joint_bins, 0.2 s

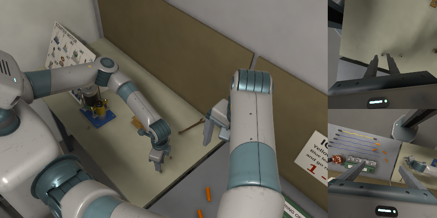R joints -6 122 26 114 -54 91 -146, 424 -429 537, 0 0 -100, 0 100 0, 128. L joints 74 -1 -104 93 72 -77 31, 470 -127 61, 0 0 -100, 91 41 0, 32. Torso joints 880. Base. Camera 11 -585 1202, 47 45 -76, 69 -72 1

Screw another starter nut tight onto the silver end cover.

128 128 128 128 128 128 128 255 122 125 126 119 124 131 137 63 128 128 128 128
